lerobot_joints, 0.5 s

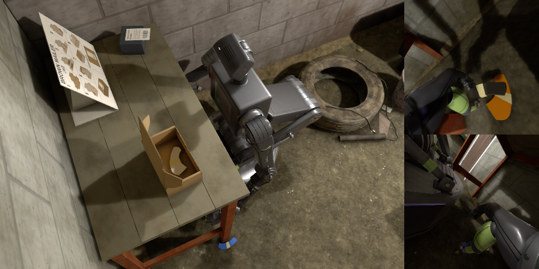R joints -36 30 13 90 105 -63 -110, 202 -296 243, 19 32 -93, 45 81 37, 70, tips 15 4 124, 24 89 125, 6 89 126, -10 40 66, -21 39 59. L joints -11 15 0 56 67 -18 -63, 292 312 60, -1 -1 -100, -98 18 1, 30, tips 15 -24 124, 24 -69 125, 7 -69 125, -10 -43 56, -22 -42 51. Torso joints 16. Base. Camera 524 772 1995, -19 -45 -87, -91 42 -2
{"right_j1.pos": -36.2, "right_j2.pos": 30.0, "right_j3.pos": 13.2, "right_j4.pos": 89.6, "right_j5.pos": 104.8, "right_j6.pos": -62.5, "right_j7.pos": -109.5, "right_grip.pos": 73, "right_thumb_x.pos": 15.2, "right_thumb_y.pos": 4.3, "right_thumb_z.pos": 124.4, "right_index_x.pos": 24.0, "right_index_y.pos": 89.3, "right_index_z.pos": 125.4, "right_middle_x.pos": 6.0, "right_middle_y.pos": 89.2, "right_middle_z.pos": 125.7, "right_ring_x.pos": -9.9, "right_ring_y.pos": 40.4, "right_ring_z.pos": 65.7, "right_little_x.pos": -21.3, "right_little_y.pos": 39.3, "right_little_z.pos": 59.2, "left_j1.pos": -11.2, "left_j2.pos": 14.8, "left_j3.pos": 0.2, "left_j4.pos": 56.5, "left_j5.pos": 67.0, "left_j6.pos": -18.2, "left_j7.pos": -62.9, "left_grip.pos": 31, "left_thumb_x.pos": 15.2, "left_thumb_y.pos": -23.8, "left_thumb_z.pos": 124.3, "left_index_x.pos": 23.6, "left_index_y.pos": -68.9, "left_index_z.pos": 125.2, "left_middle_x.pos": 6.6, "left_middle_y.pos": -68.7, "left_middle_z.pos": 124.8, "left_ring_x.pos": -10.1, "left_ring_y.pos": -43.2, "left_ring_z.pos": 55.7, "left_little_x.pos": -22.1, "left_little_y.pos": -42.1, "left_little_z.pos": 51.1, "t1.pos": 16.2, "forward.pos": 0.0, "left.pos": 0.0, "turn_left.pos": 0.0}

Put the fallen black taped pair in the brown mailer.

{"right_j1.pos": -36.2, "right_j2.pos": 30.0, "right_j3.pos": 13.2, "right_j4.pos": 89.5, "right_j5.pos": 104.8, "right_j6.pos": -62.5, "right_j7.pos": -109.5, "right_grip.pos": 72, "right_thumb_x.pos": 15.4, "right_thumb_y.pos": 4.8, "right_thumb_z.pos": 124.5, "right_index_x.pos": 24.0, "right_index_y.pos": 89.3, "right_index_z.pos": 125.4, "right_middle_x.pos": 5.9, "right_middle_y.pos": 88.8, "right_middle_z.pos": 125.2, "right_ring_x.pos": -10.0, "right_ring_y.pos": 40.4, "right_ring_z.pos": 65.3, "right_little_x.pos": -20.8, "right_little_y.pos": 39.4, "right_little_z.pos": 58.5, "left_j1.pos": -22.3, "left_j2.pos": 24.1, "left_j3.pos": -2.0, "left_j4.pos": 75.5, "left_j5.pos": 68.1, "left_j6.pos": -35.8, "left_j7.pos": -60.1, "left_grip.pos": 16, "left_thumb_x.pos": 16.0, "left_thumb_y.pos": -35.3, "left_thumb_z.pos": 121.6, "left_index_x.pos": 22.8, "left_index_y.pos": -62.4, "left_index_z.pos": 123.2, "left_middle_x.pos": 6.4, "left_middle_y.pos": -63.1, "left_middle_z.pos": 123.0, "left_ring_x.pos": -10.2, "left_ring_y.pos": -43.5, "left_ring_z.pos": 55.4, "left_little_x.pos": -21.4, "left_little_y.pos": -41.3, "left_little_z.pos": 50.7, "t1.pos": 16.3, "forward.pos": -0.1, "left.pos": 0.1, "turn_left.pos": 0.0}
